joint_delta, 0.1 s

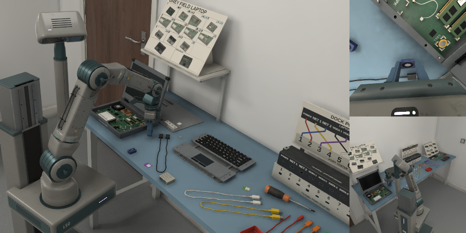R joints -74 20 8 101 -3 59 52, 135 478 35, -1 0 -100, -53 85 1, 35. Torso joints 310. Base. Camera 1124 -801 1013, -49 73 -48, 80 59 8

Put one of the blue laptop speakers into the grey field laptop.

R499479514474500547470494 B500500500
